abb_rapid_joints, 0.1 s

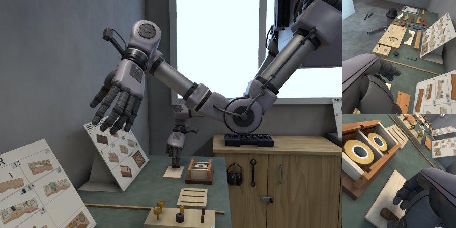R joints 21 16 67 53 -84 -102, 504 -301 38, 17 0 -98, 1 100 0, 28, tips 15 25 124, 22 68 126, 5 68 125, -11 40 66, -27 37 60. L joints 33 5 94 -35 -108 118, 572 420 366, 63 13 -77, 49 -84 25, 96, tips 15 12 123, 26 -105 124, 5 -106 125, -16 -106 122, -40 -102 103. Torso joints 668. Base. Camera 315 1000 439, 16 -98 -13, -99 -16 -2
T_ROB_R: MoveAbsJ [20.8,15.6,66.6,52.5,-84.0,-101.5], vmax, fine, tool0;
T_ROB_R: g_MoveTo 28.0;
T_ROB_R: Set_thumb [15.1,25.2,124.1];
T_ROB_R: Set_index [22.4,68.3,125.7];
T_ROB_R: Set_middle [5.0,68.3,124.9];
T_ROB_R: Set_ring [-11.3,40.2,66.4];
T_ROB_R: Set_little [-27.0,37.5,60.0];
T_ROB_L: MoveAbsJ [32.9,4.5,94.5,-35.1,-107.6,118.4], vmax, fine, tool0;
T_ROB_L: g_MoveTo 96.0;
T_ROB_L: Set_thumb [15.0,12.0,123.1];
T_ROB_L: Set_index [25.9,-105.4,124.4];
T_ROB_L: Set_middle [5.0,-106.2,125.3];
T_ROB_L: Set_ring [-16.1,-106.3,121.7];
T_ROB_L: Set_little [-39.7,-102.0,103.2];
Set_torso [667.7];
Set_base [0.0,0.0,0.0];

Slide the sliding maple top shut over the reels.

T_ROB_R: MoveAbsJ [21.4,15.2,63.7,52.2,-82.5,-103.4], vmax, fine, tool0;
T_ROB_R: g_MoveTo 27.7;
T_ROB_R: Set_thumb [14.9,24.6,124.2];
T_ROB_R: Set_index [22.4,67.6,125.8];
T_ROB_R: Set_ring [-11.3,39.4,65.8];
T_ROB_R: Set_little [-27.3,37.6,59.3];
Set_base [-0.1,0.1,0.0];
